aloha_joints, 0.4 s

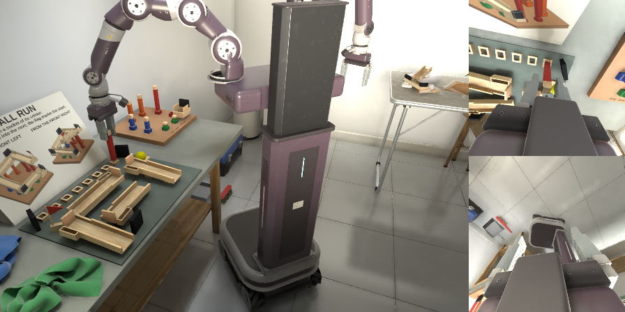R joints 83 6 31 127 -1 16 -14, 88 -434 221, 0 0 -100, -93 -36 0, 94. L joints 77 42 28 78 -1 31 -31, 157 620 134, 0 1 -100, 72 -69 -1, 34. Torso joints 727. Base. Camera -1008 606 690, 79 -33 -52, -39 -92 0
[1.346, 0.738, 0.481, 1.367, -0.010, 0.550, -0.533, 0.37, 1.456, 0.107, 0.533, 2.222, -0.011, 0.280, -0.237, 1.00, 0.727, 0.000, 0.000, 0.000]

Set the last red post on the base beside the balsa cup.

[1.347, 0.740, 0.480, 1.364, -0.010, 0.552, -0.534, 0.02, 1.456, 0.107, 0.533, 2.222, -0.012, 0.280, -0.237, 1.00, 0.727, 0.000, 0.000, 0.000]
